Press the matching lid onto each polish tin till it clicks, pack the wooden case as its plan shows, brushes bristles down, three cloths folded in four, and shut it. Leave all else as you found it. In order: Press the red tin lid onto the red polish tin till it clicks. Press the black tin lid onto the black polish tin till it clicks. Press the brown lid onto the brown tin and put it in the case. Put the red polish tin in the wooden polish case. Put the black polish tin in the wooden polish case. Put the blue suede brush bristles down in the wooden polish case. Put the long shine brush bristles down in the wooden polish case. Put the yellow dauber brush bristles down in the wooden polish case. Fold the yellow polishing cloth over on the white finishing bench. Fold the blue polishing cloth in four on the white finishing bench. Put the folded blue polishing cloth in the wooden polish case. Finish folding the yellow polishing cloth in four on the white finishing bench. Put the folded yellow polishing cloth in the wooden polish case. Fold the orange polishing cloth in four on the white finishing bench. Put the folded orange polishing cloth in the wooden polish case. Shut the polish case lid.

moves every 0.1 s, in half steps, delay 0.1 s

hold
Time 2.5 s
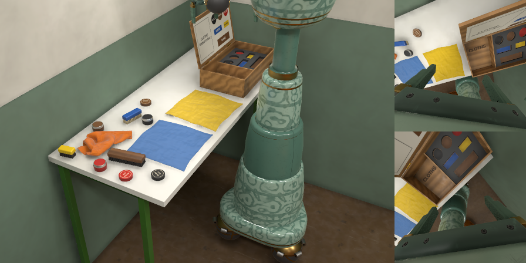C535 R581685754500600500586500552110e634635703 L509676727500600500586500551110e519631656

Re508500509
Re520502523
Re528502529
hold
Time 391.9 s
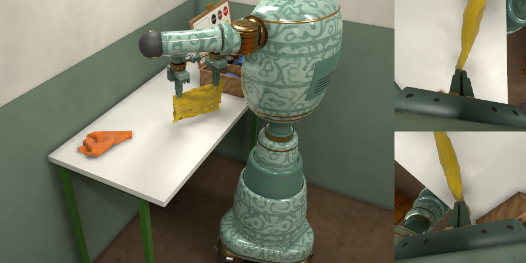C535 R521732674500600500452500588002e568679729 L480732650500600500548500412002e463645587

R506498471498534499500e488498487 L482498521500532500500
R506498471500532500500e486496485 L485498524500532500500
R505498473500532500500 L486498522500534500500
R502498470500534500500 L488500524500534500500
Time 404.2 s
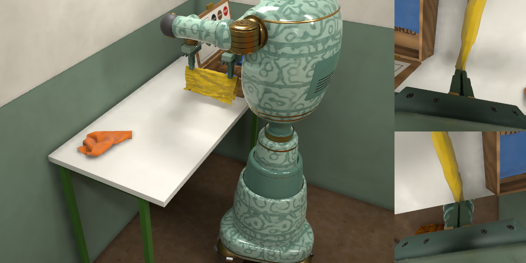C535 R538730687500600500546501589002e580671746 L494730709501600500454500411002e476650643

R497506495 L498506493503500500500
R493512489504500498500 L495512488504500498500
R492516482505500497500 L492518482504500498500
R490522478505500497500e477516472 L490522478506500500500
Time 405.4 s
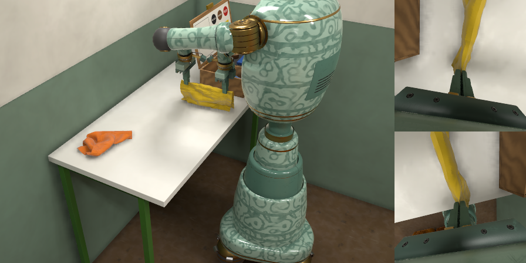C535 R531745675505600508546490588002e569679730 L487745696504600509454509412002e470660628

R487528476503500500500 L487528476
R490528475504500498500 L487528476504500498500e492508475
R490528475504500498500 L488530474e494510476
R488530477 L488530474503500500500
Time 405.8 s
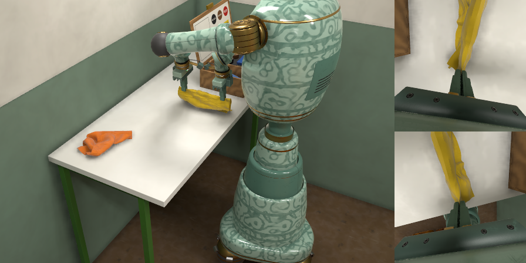C535 R528751670506599511546487588002e566683723 L484752691505599511454512412002e468662623

R487530476503500500500 L487528476504500498500
R487528476504500498500 L488528477
R488528474504500498500 L487530476503500497500
R490528475 L487530476
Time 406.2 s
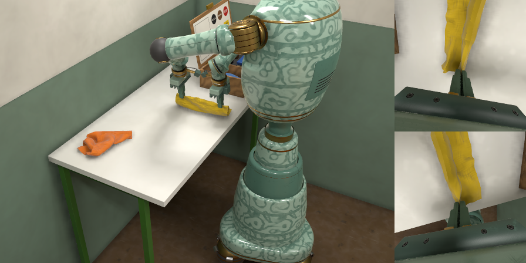C535 R525757666507599513546485588002e563686715 L482757687507599513454515412002e468666618

R490528475503500500500 L487528476503500500500
R490526478503500500500 L490526478503500500500
R490522481503500500500 L491522479504500498500
R493516486 L493514486
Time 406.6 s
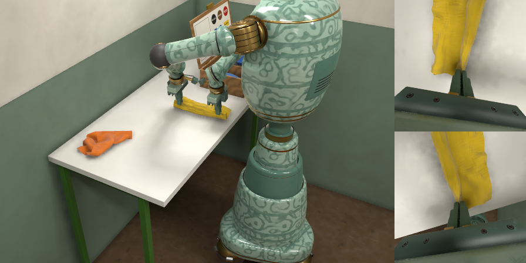C535 R523763661508599515546483587002e562689707 L479763682508599515454517413002e468669613

R497510492 L497510492
hold
hold
R501498498501500498500
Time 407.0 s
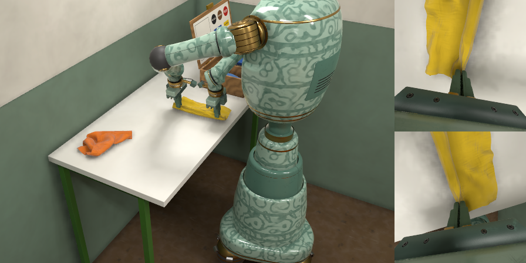C535 R523764660508599515546483587002e562690706 L479764681508598516454517413002e468670612

hold
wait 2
R500500500 L500500500
R500500497 L498500496
R500502494 L497500492501500498500
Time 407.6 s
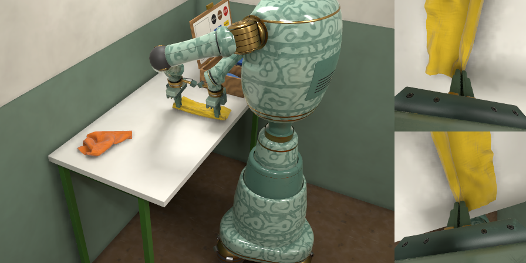C535 R523764660508598516546482587002e562690705 L479764681508598516454517413002e468670612

R497502492503500500500 L495500490
R495502490 L495502488503500500500
R495502490503500497500 L493502486503500500500
R497502492 L492502485
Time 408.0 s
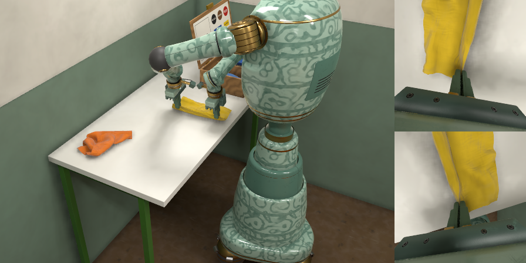C535 R522764658509598517546481587002e561690702 L478765679509598517454519413002e467670609

R498502490503500500500 L492502488501500498500
R498502493 L497502492
L498500496501500498500
R498500499 L500500497
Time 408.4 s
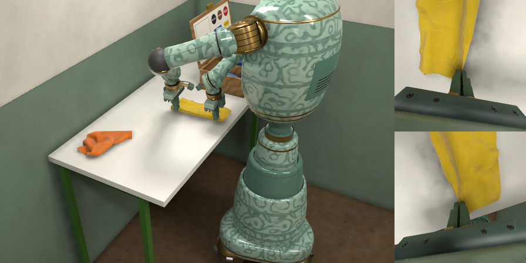C535 R521765657509598519545479587002e561690699 L477765677509598518454520413002e467670607

hold
hold
L500498500
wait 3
R501500498500502500518 L500500500502500501518
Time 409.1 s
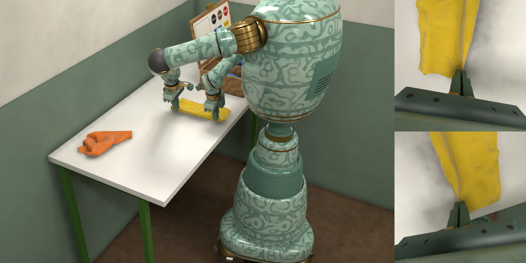C535 R521765657509598518545479587002e561690699 L476765676510598518454520413002e467670607

hold
L500498500500500500500
hold
L502498501
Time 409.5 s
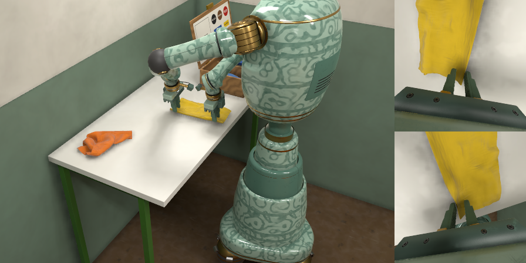C535 R521765656509598518546479586020e561690699 L476765677510598518454521413020e467670607

hold
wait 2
R498496496 L498496493
R495490490498498499505 L495492488500500500505
R494478492496492499500 L496480483497494500500
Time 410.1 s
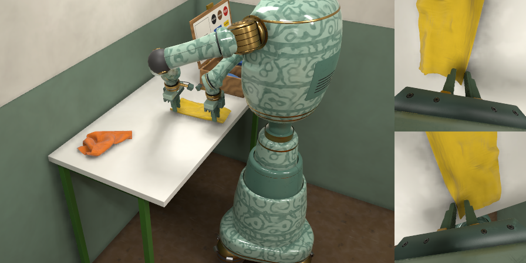C535 R520764656510598518546480587025e560689698 L476765675509598518454521413025e467670605

R494468495492484501505 L499470483493486499505
R496462505486476504500 L505460485490476499500
R500460516483470504504 L510458488489470501503
R502470525487466502500 L512470489489466501500
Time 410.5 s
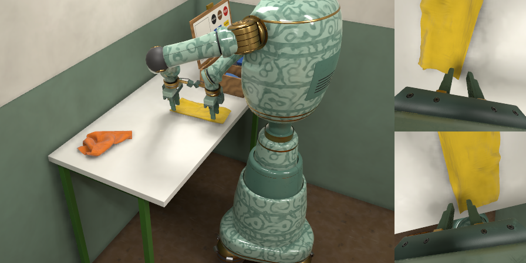C535 R519757656506599511531488594034e560687706 L476757672507599514468515406033e465665603

R502482531493464502503 L509484489492464501504e496482507
R501492535494462500500 L509490489492462501500
R502494538494462500504 L510492488493462499503
R503494539494464500500 L510494488493462499500
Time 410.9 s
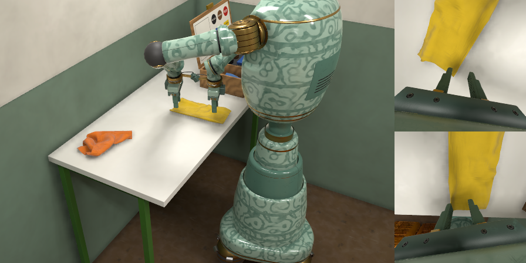C535 R520754663503600507505493600041e563686715 L478754670504600509494509401040e464662604

R504494538494464500503 L510494488492462501504
R503494537494462500500 L510494488493462502500
R502494538496462502504 L510494488494464500503
R504494538496462502500 L510496488494462500500
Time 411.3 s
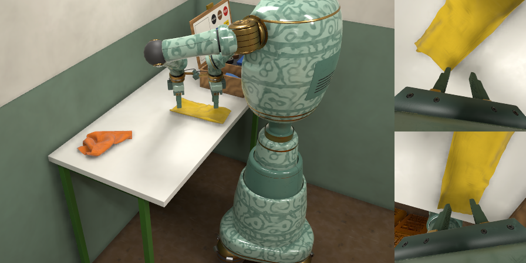C535 R520753671501600503478497597048e567686723 L480753667501600505521505402047e464661605

R503494537494462500503 L512496489493462499503
R499496536496462499500 L516496490493462499500
R493498533497464500500 L519496493494464500503
R487498528499462502500 L526498494497462500500
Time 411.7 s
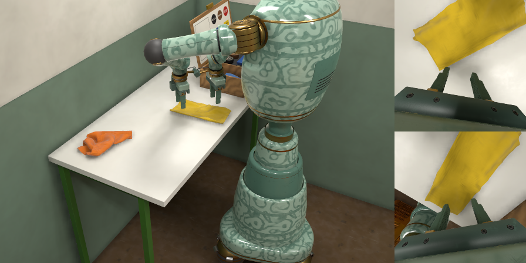C535 R520752679500600500452500588051e571685728 L483753665500600501547500412053e464661606

R482500524500462500504 L532498496500462500500
R479500522500462500500 L535500499500462500500
R477500520500462500503 L535502499500462500504
R476502522500462500500 L534502500500462500500
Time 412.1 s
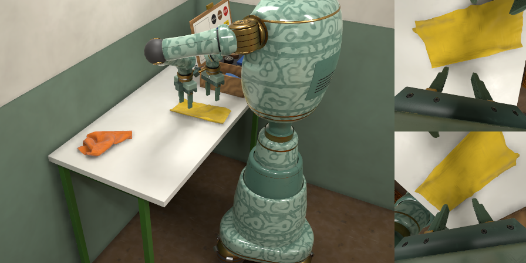C535 R516752683500600500433500574058e571684729 L489753665500600500567500426057e465662608

R476502522500462500500 L534500500500462500500e501500517
R477500520502466501500 L531500500500466500500
R483500517500470503500 L528500501500470500500
R488500511499478502500 L521500500498478499500
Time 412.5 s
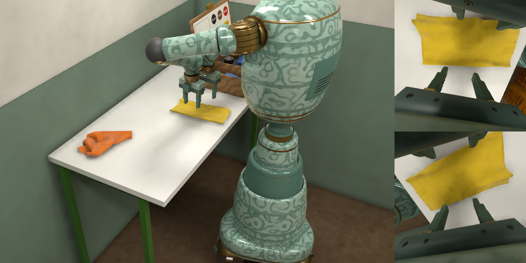C535 R511753688500600500415500552058e569684728 L496753665499600500585501447057e465662611

R494500508500488500503 L514500499500486497503
R497500503500494500500
R499500502
hold
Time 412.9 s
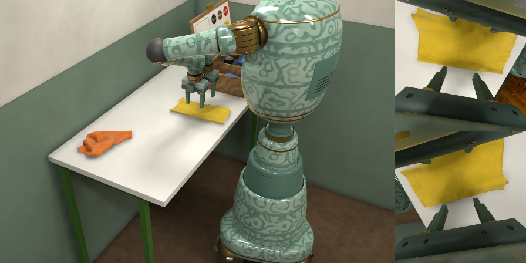C535 R510753689500600500411500546061e569684728 L498753665501600500588500453060e465663611

hold
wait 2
R501506498 L500506500
R500514497 L503514500500498500500
R498526496500498500500 L504526498499496502500
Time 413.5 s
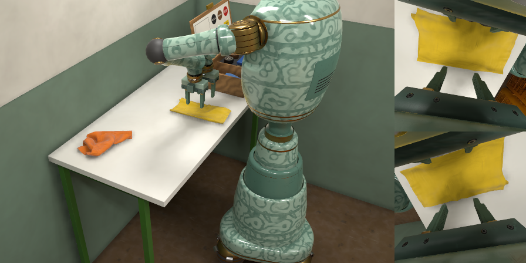C535 R510754689500600500411500546061e569685727 L498754665501600500588500453060e465663611

R498538496500496500500 L504538498500496503500
R498544496502496501500 L503542500502496501500
R498544496502496501500 L506542500500494500500
R498532496500496500500 L503532500
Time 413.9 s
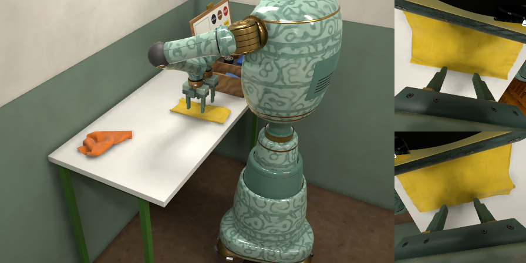C535 R509762688500600500410500544061e569689723 L499762665500600500590500456060e467669613

R500520497 L501520498
hold
hold
hold
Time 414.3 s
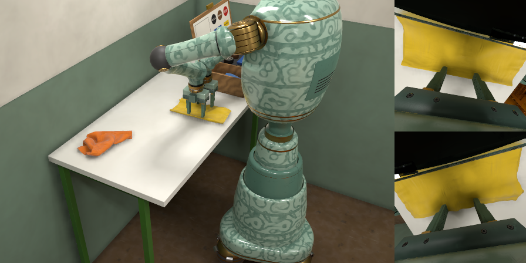C535 R509766688500600500410500543061e569690721 L499766665500600500590500457060e468671613

R500502500 L500502500
R500504500 L500504500
R500506500 L502506501
R500506500 L502506501500498500497
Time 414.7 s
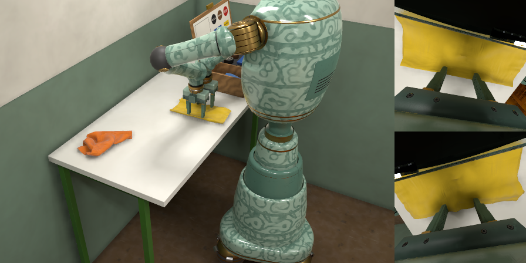C535 R509767688500600500410500543061e569690721 L499767665500600500590500457060e468671613

R501508498 L500506500500498500496
R501508498502500501497 L500506500
R501506498502500501508 L501506498500500500503
R500506500 L501506498
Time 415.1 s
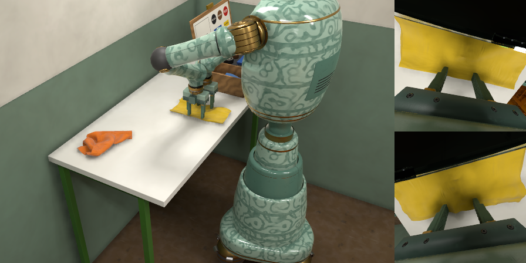C535 R509768688500600501410500543059e570691720 L499768665500600500591500458058e469672614

R500506500 L501506498
R500508500 L500506500
L500506500
L500508500
